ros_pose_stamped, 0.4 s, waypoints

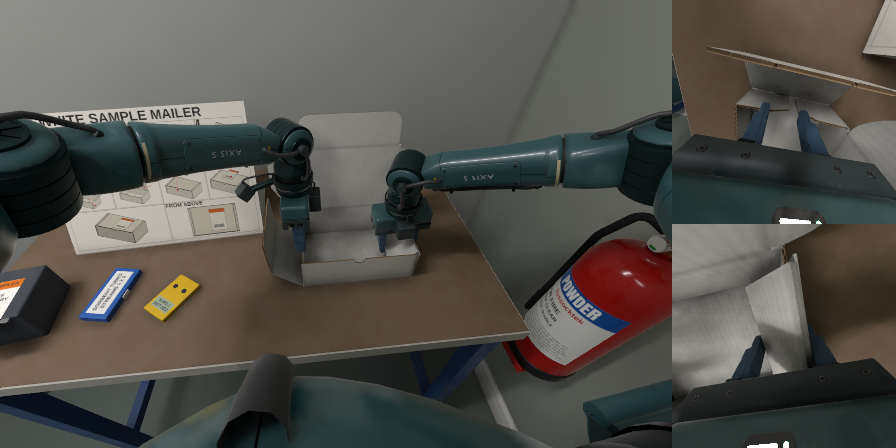R 494 -233 826, 9 -9 -99, -9 -99 8, 54. L 507 -23 880, -6 1 -100, 99 -11 -6, 39. Base. Head -11 45. Camera 107 -16 1306, 70 -14 -70, -20 -98 0
right_pose: {position: {x: 0.4939, y: -0.2326, z: 0.8261}, orientation: {x: 0.997, y: -0.042, z: 0.047, w: 0.043}}
right_gripper: {position: 0.0540}
left_pose: {position: {x: 0.5066, y: -0.0225, z: 0.8795}, orientation: {x: -0.746, y: -0.666, z: 0.020, w: 0.021}}
left_gripper: {position: 0.0392}
base: {forward: 0.0000, left: 0.0000, turn_left: 0.000}
head: {pan: -0.200, tilt: 0.780}

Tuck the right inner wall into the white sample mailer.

right_pose: {position: {x: 0.5001, y: -0.2387, z: 0.8265}, orientation: {x: 0.991, y: -0.039, z: 0.119, w: 0.046}}
right_gripper: {position: 0.0516}
left_pose: {position: {x: 0.5071, y: -0.0220, z: 0.8703}, orientation: {x: -0.746, y: -0.665, z: 0.020, w: 0.023}}
left_gripper: {position: 0.0400}
base: {forward: 0.0001, left: 0.0000, turn_left: 0.000}
